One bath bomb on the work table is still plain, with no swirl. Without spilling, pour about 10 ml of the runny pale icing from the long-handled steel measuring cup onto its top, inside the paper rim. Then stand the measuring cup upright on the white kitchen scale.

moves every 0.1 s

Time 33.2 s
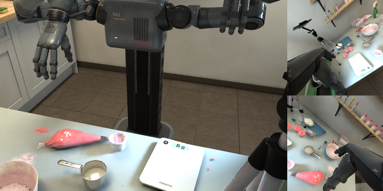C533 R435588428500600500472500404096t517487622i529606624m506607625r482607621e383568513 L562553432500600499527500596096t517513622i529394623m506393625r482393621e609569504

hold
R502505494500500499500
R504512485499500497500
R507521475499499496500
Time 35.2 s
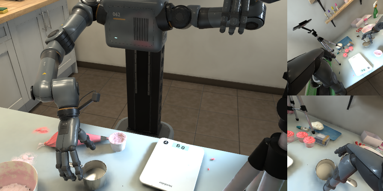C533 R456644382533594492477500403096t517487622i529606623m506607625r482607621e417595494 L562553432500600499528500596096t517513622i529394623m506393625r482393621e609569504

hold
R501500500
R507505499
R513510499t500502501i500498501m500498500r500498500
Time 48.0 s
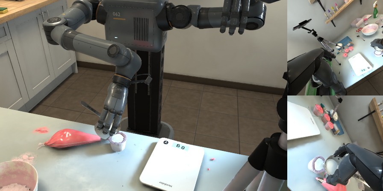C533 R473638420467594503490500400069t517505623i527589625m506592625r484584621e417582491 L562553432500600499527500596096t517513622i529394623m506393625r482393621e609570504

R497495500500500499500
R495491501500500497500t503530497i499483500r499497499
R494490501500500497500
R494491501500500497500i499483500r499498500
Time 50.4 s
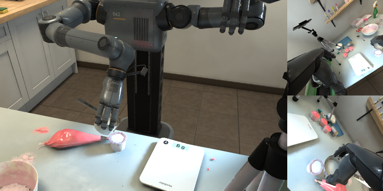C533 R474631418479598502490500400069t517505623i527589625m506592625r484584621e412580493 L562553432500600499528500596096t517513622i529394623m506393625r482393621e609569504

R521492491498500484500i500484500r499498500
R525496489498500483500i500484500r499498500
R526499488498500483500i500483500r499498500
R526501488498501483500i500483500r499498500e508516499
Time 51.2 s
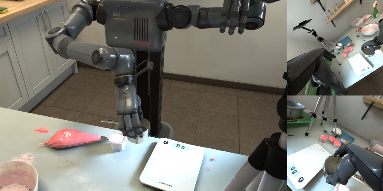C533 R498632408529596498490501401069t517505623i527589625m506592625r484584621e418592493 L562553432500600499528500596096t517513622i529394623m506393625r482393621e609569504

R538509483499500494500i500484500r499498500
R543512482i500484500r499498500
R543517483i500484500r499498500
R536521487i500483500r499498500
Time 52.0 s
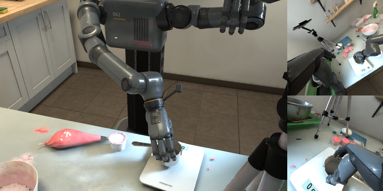C533 R522647398532595497490501400069t517505623i527589625m506592625r484584621e450590491 L562553432500600499528500596096t517513622i529394623m506393625r482393621e609569504

Ri500484500r499498500
Ri500484500r499498500
Ri500484500r499498500
Ri500483500r499498500
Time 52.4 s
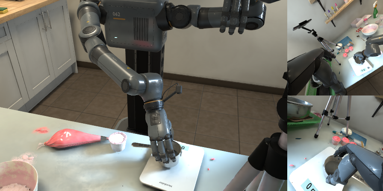C533 R522648398532595497490500401069t517505623i527589625m506592625r484584621e451590491 L562553432500600499528500596096t517513622i529394623m506393625r482393621e609570504

R500501500i500483500r499498500
R500503500i500483500r499498500
R500505500i500484499r499498500
R500505500i500484499r499498500
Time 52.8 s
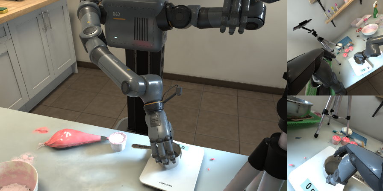C533 R522649398532595497490500401069t517505623i527589625m506592625r484584621e451590491 L562553432500600499527500596096t517513622i529394623m506393625r482393621e609570504

R500505501i500484499r499498500e501498500
R500499500i500484500r499498500e501500500
R500499500i500483500r499498500
Rt501530497i500483500r499498500
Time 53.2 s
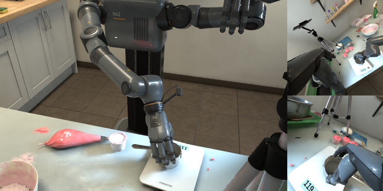C533 R522650398532595497490500400069t517505623i527589625m506592624r484584621e452591491 L562553432500600500527500596096t517513622i529394623m506393625r482393621e609570504

Ri500483500r499498500
Ri500483500r499498500
Ri500484500r499498500
Rt502527498i500485500m500490500r499498500
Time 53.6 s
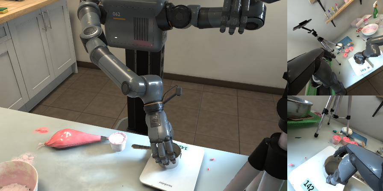C533 R522649398532595497490500401069t517505624i527589625m506592625r484584621e452591491 L562553432500600499527500596096t517513622i529394623m506393625r482393621e609570504

Rt501512500i500493500m500495500r499499500
Rt500499500i500501500m500500499r500501500
Rm500501500
Rt500499500i500502500m500502500r500502500
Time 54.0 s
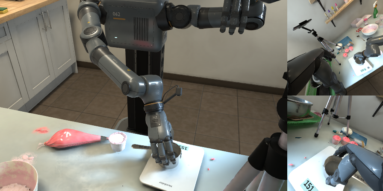C533 R522649398532595497490500401073t517503623i528591625m506593624r484585621e452591491 L562553432500600499527500596096t517513622i529394623m506393625r482393621e609570504

Rt500499500i500502500m500502500r500503500
Rt500497500i500504500m500504500r500504500
Rt500490500i501509500m500509500r499513500
Rt500490500i501507500r499513500
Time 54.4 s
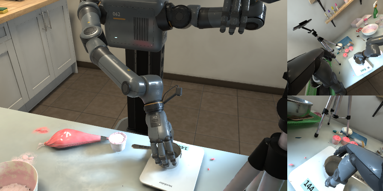C533 R522649398532595497490500401087t516495624i528599625m506600625r483595622e452591491 L562553432500600499527500596096t517513622i529394623m506393625r482393621e609570504

Ri500504500m500504500
Ri500501500r500504500
R499493501t501495499i501506499m500505500r499507500
R499483501e492489497
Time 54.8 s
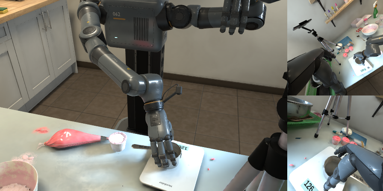C533 R522647398532595497490500401096t517490623i529604624m506605625r482604621e451590491 L562553432500600500527500596096t517513622i529394623m506393625r482393621e609570504

R497470503e486478494
R495459506m500501500e479472494
R491456510
R489457514
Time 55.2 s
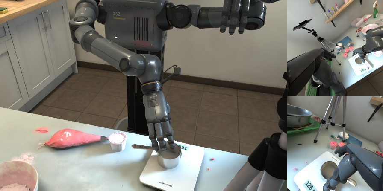C533 R519630402532595496490500401096t517487622i529606623m506607625r482607621e442580489 L562553432500600499527500596096t517513622i529394623m506393625r482393621e609570504

R488463515
R488471514
R492483509
hold
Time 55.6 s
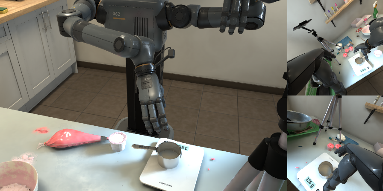C533 R515619407532595497490500401096t517487622i529606623m506607625r482607621e432573488 L562553432500600499528500596096t517513622i529394623m506393625r482393621e609570504

R500499500
hold
hold
hold
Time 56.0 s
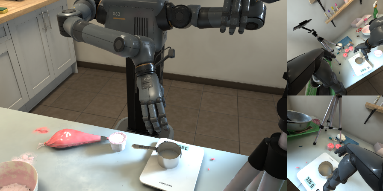C533 R515619406532595497490500400096t517487622i529606623m506607625r482607621e432573488 L562553432500600499527500596096t517513622i529394623m506393625r482393621e609570504

hold
hold
hold
hold
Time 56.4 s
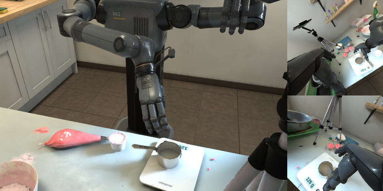C533 R515619406532595497490500400096t517487622i529606623m506607625r482607621e432573488 L562553432500600499527500596096t517513622i529394623m506393625r482393621e609570504

hold
hold
hold
hold
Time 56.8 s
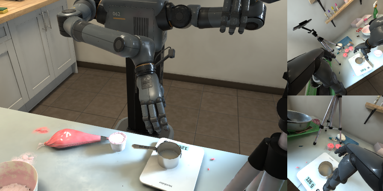C533 R515620406532595497490500400096t517487622i529606623m506607625r482607621e432573488 L562553432500600499527500596096t517513622i529394623m506393625r482393621e609570504

hold
hold
hold
hold
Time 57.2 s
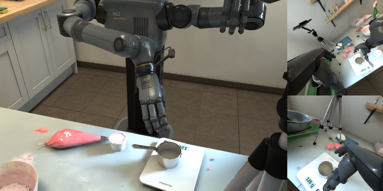C533 R515619406532595497490500400096t517487622i529606623m506607625r482607621e432573488 L562553432500600499527500596096t517513622i529394623m506393625r482393621e609570504

hold
hold
hold
hold
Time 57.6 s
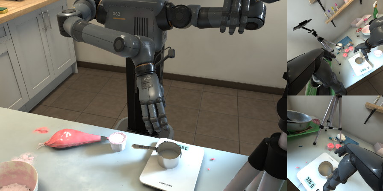C533 R515619406532595497490500400096t517487622i529606623m506607625r482607621e432573488 L562553432500600499527500596096t517513622i529394623m506393625r482393621e609570504

hold
hold
hold
hold
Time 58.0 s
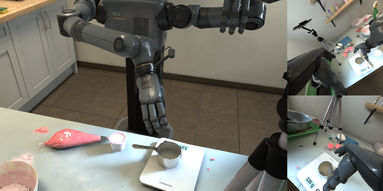C533 R515619406532595497490500400096t517487622i529606623m506607625r482607621e432573488 L562553432500600499527500596096t517513622i529394623m506393625r482393621e609570504

hold
hold
hold
hold
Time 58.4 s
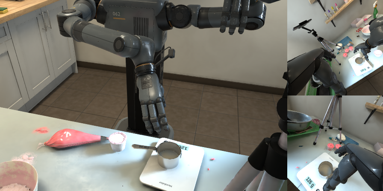C533 R515619406532595497490500400096t517487622i529606623m506607625r482607621e432573488 L562553432500600499527500596096t517513622i529394623m506393625r482393621e609570504

hold
hold
hold
hold
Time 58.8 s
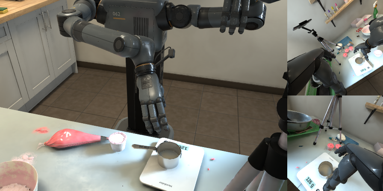C533 R515619406532595497490500400096t517487622i529606623m506607625r482607621e432573488 L562553432500600499527500596096t517513622i529394623m506393625r482393621e609570504

hold
hold
hold
hold
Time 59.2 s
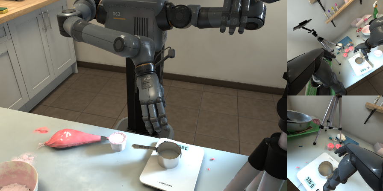C533 R515619406532595497490500400096t517487622i529606623m506607625r482607621e432573488 L562553432500600499527500596096t517513622i529394623m506393625r482393621e609570504

done
